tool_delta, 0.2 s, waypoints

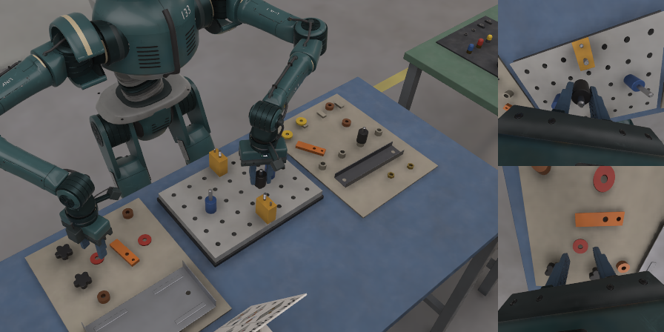R -342 1067 744, 0 100 0, 86 0 -52, 45. L 58 1005 923, -1 100 0, -99 -1 -15, 29. Base. Camera 1971, 2 72 69, 100 -3 0

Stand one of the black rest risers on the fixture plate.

R501500500 L510518529499501500471 B500500500
